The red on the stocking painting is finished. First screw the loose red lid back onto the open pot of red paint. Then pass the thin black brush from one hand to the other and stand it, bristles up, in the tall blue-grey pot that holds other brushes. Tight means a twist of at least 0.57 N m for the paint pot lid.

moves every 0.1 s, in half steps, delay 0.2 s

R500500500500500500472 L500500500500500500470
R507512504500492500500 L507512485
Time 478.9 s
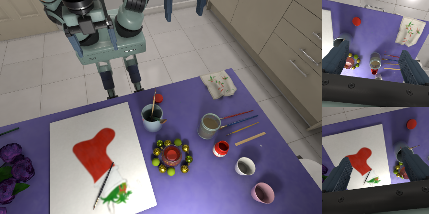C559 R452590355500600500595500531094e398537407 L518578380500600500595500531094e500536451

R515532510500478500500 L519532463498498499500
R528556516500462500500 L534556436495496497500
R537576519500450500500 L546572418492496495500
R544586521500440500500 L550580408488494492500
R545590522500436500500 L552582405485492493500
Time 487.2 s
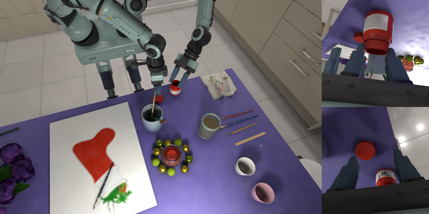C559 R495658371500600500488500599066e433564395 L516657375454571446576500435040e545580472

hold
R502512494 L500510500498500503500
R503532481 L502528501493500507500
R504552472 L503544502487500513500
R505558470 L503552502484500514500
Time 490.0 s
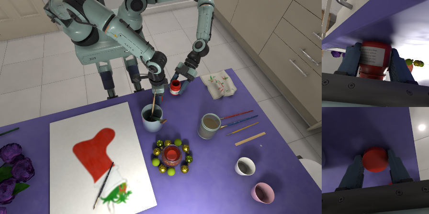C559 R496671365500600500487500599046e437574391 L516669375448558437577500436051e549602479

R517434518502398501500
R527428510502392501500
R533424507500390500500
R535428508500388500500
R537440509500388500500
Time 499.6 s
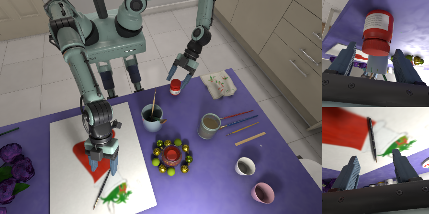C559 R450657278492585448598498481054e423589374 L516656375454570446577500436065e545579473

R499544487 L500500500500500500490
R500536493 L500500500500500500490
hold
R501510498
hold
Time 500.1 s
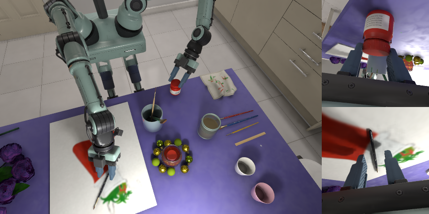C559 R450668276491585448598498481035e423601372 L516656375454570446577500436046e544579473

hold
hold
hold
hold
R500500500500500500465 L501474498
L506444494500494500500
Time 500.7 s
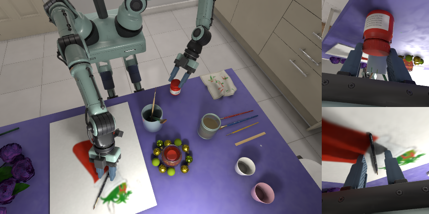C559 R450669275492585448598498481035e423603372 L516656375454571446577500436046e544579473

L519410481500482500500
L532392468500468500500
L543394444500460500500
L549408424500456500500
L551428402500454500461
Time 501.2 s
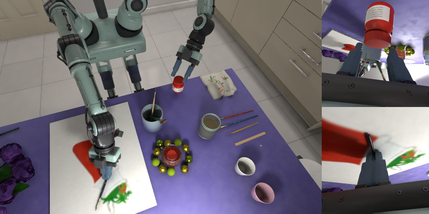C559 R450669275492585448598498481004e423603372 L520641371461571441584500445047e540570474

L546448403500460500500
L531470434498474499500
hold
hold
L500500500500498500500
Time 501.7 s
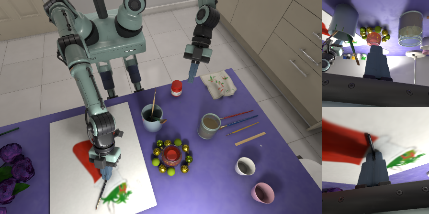C559 R450669275492585448598498481004e423603372 L529629354479571433595500470000e532558463

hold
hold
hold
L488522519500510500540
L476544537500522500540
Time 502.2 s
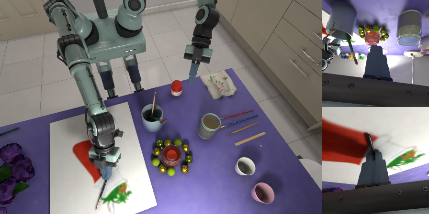C559 R450669275492585448598498481004e423603372 L529629354479571432596500471000e532558462

L468574558500532500540
L467586567500538500540
L466582571500542500530
L465570570500542500500
L468560558500536500500
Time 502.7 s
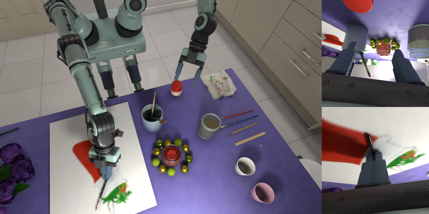C559 R450669275492585448598498481004e423603372 L524641364467571438589500454070e537565467

L469558542499526502500
L478554519500516500500
L487548506
L494530498
L497514498
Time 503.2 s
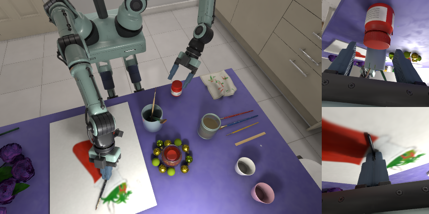C559 R450669275492585448598498481004e423603372 L518654373455571446577500436070e544577472

L500504500500500500500
hold
L500500500
hold
L500500500500500500460
L500500500500500500460
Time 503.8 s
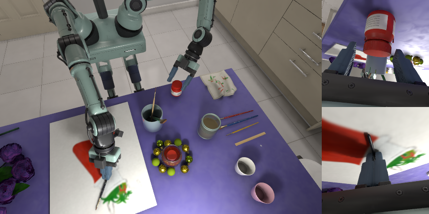C559 R450669275492585448598498481004e423603372 L517657373454571446576500435070e545580471

L500500500500500500460
L500500500500500500490
L500500500500500500490
L500500500500500500490
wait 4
R500480500498498499500 L501482498
R500462500494494498500 L509464494500496500500
R502456501485486493500 L535456479500484500500
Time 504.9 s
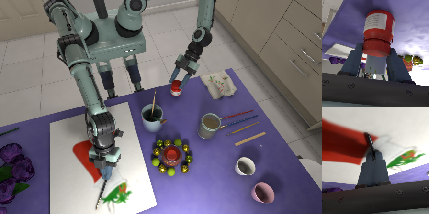C559 R450669275492585448598498481004e423603372 L517657373454571446576500435046e545580471

R503470507480478490500 L562464463500472500500
R501484510476474489500 L585476450500464500500
R502488516474472488500 L593484441500460500500
R500486519474470488500 L598490440500458500500
R497484524475470487500 L598492440498458499500
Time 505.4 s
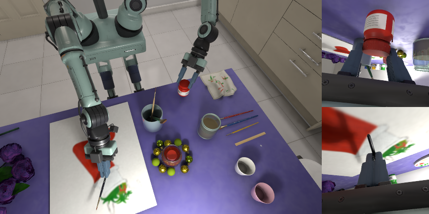C559 R450663276503578437599491495004e422586374 L527649367463571440586500448046e543575470

R497480527475470487500 L598494440498458499500
R496478528475472487500 L597496438498458499500
R497474531475472487500 L596496436500456500500
R494472534474472488500 L595496433500456500500
R492470538473472487500 L593496429500456500500
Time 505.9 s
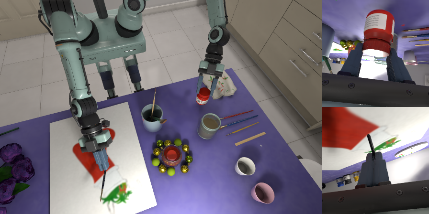C559 R450659281525564427597483519004e422574380 L548648353483571431597500477046e542575461

R491468540473472487500 L590498427500458500500
R491466544473472487500 L587500420500458500500
R490464548474470488500e486484503 L582502413501458498500
R488464552474470488500 L572504403501456498500
R488464556475470487500 L556504398501456498500
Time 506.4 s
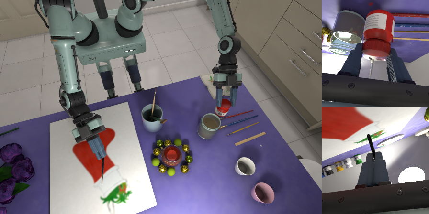C559 R448652290546546424589481542004e422568383 L568648338505571429600501508046e539576445

R485462560474472485500 L530504398499456497500
R483460563474472485500 L506502402499458497500
R481460566473472487500 L476502408498458499500
R482460569473470487500e476496489 L454500413500458500500
R484464566477472488500e480500490 L433502419500458500500
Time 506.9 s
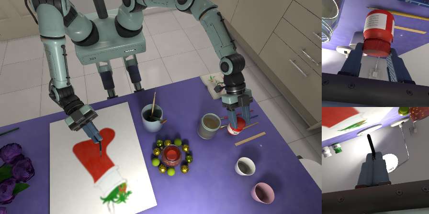C559 R445644303565526428576483563004e417565383 L577649317527571435592500539046e528584420

R486468555480478490500 L427504425501460498500
R490480534488486492500 L435516442499468497500
R495490518493492496500 L452528460499476497500
L472536477498486499500
L484538487500492500500
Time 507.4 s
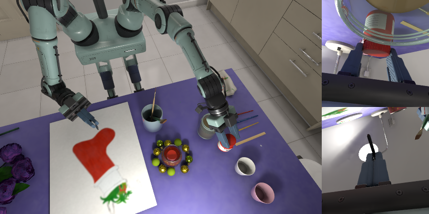C559 R442637314577511437564488576004e413564381 L564651301544571445578500563046e508593401

L492526495
hold
hold
hold
L500502500500500500516
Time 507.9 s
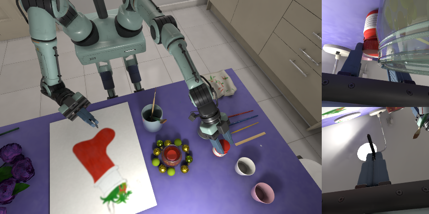C559 R442637315578511438563488577004e413564381 L561656299547571447575500567046e503601397

hold
hold
hold
L499496502
L494474506
L485446509
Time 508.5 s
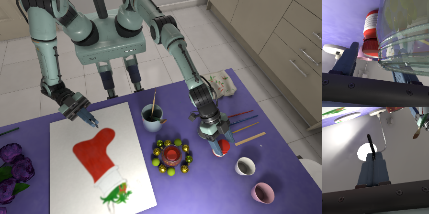C559 R442637315578511438563488577004e413564381 L561657299547571447575500567062e503601397

L461420508
L437410509
L410412504501502503500
L394420503503504507500
L385430505507508512500
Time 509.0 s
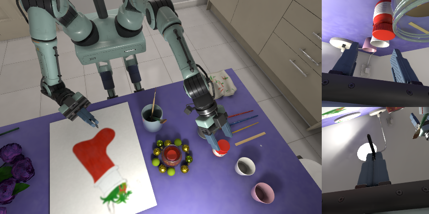C559 R442637315578511438563488577004e413564381 L553643300547570447575500566062e500586399

L381432507509512515500e474430526
L379434510510514518500e483436530
L375434513510516521500
L374434514510518521500
L375436517512520522500
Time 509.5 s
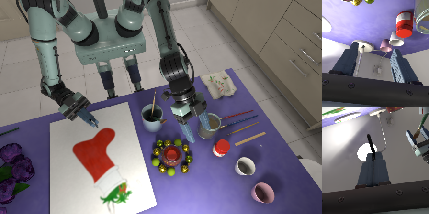C559 R442637315578511438563488577004e413564381 L529628302536577447579504561062e492568403

L375436517512520522500
L374438519513520525500
L372442518511520524500
L369448518511520524500
L365460518510518521500
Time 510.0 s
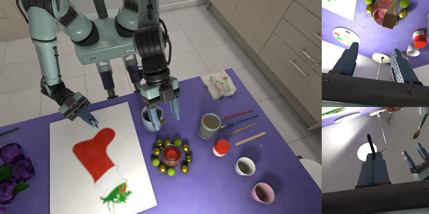C559 R442637315578511438563488577004e413564381 L502614305516585451586513550062e488559409

L363472517511516519500
L362492516509514515500
L364512515507512514500
L370536514505508510500
L379554508503506507500
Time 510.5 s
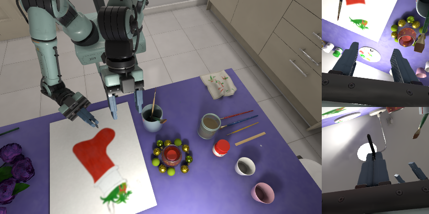C559 R442637315578511438563488577004e413564381 L473608309497590456589522540062e482556409

L398574496502504504500
L423586484
L454584475
L476570475
L493542481
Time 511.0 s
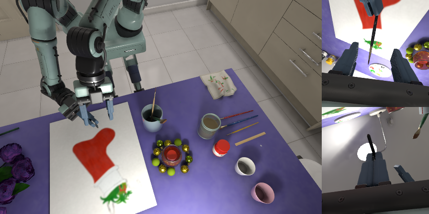C559 R442637315578511438563488577004e413564381 L450621309492591458589525538062e473558406

L498520492
hold
hold
hold
L500500500500500500460
L500500500500500500460
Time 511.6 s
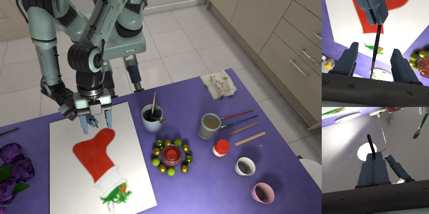C559 R442637315578511438563488577004e413564381 L448629306492591458589525538062e471564402

L500500500500500500460
L500500500500500500477
hold
hold
hold
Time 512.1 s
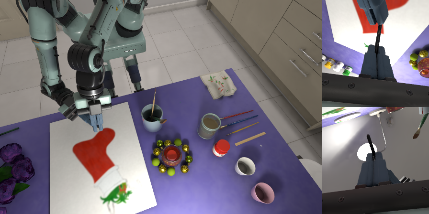C559 R442637315578511438563488577004e413564381 L448629306492591458589525538005e471564402

hold
R500500500500500500522
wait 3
R487498509
R466494528
R443492544 L507496504496500495500
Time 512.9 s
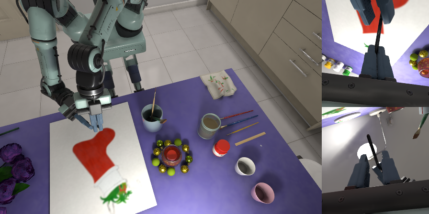C559 R442637315578511438563488577026e413564381 L448629306492591458589525538005e471564402

R432490554 L520486513489500488500
R442492546e477488502 L536476525482500479500
R464494529 L548468536477500473500
L555464545476500468500
L559462552472500466500
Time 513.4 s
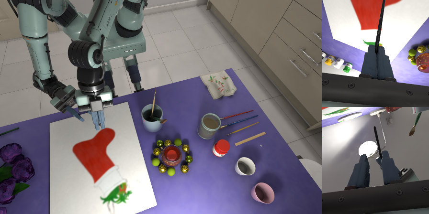C559 R431636323578511438563488577026e407561381 L451627308497589454591522536005e471559406

L562460559472500466500
L565460568472500466500
L566460571472500466500
L562462571473500464500e437452583
L552466560475498465500e411470571
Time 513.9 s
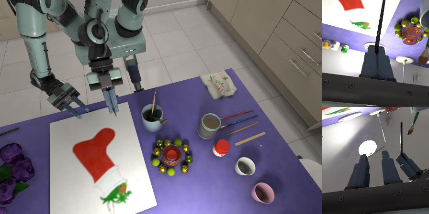C559 R430635324578511438563488577026e407561381 L464619319517575437594506533005e467543423

L540466545474498467500e403488554
L533478531476498468500e427500532
L527500517476498470500
L523534508481500478500
L520568499
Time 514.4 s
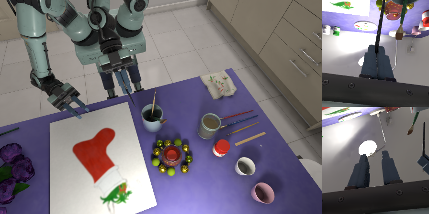C559 R430635324578511438563488577026e407561381 L474612331534556424593489534005e451536437

L518594495493502496500e513536432
L520608494e519544422
L519606496e531546422
L518594497e542542432
L514576497e541538443
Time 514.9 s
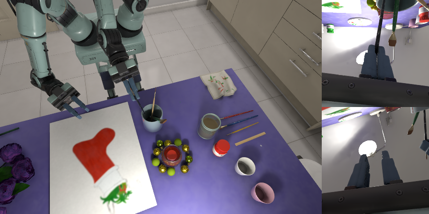C559 R430635324578511438563488577026e407561381 L479626331539545420592482535005e452542427

L511558498e538532456
L508540498e531522470
Le520512484
hold
L500502500
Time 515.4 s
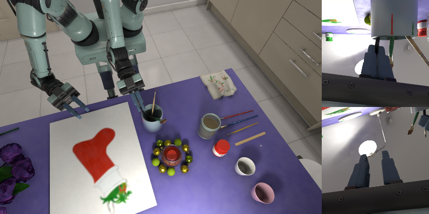C559 R430635324578511438563488577026e407561381 L482642331539545420592483535005e460550415

R500500500
hold
R500500500500500500540 L500500500500500500540
R500500500500500500540 L500500500500500500540
R500500500500500500526 L500500500500500500533
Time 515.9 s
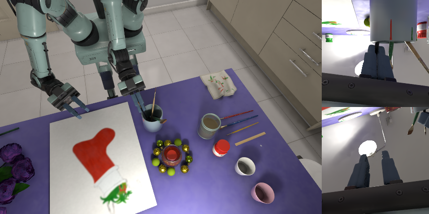C559 R430635324578511438563488577028e407561381 L483643331539545420592483535005e461551414

hold
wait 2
L499498502
L493492515
L485482531
L474466552
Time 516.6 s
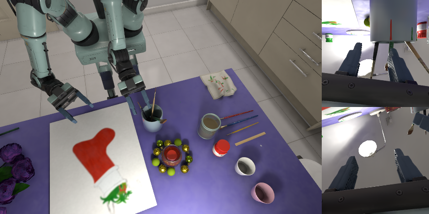C559 R430635324578511438563488577070e407561381 L483643331539545420592483535050e461551414

L466452568
L463436576e504440579
L464424574
L471422564
L475430553
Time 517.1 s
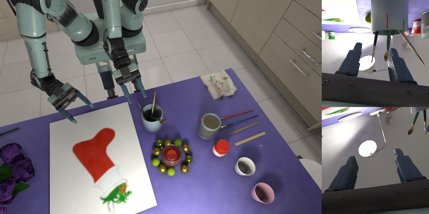C559 R430635324578511438563488577070e407561381 L477635341539545420592483535050e462543423

L486454534
L492476516
hold
hold
hold
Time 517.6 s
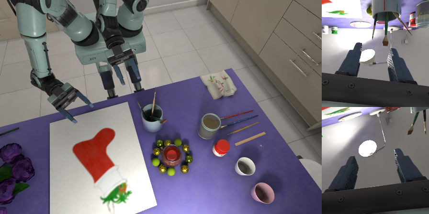C559 R430635324578511438563488577070e407561381 L472622352539545420592483535050e467534437

hold
hold
hold
hold
hold
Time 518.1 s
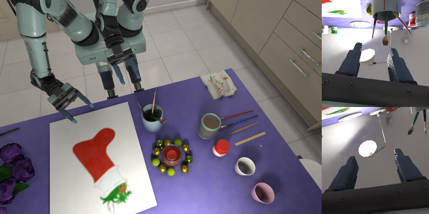C559 R430635324578511438563488577070e407561381 L472622352539545420592483535050e467534438

hold
hold
hold
hold
hold
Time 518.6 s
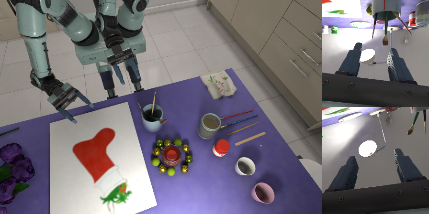C559 R430635324578511438563488577070e407561381 L472622352539545420592483535050e467534438

done
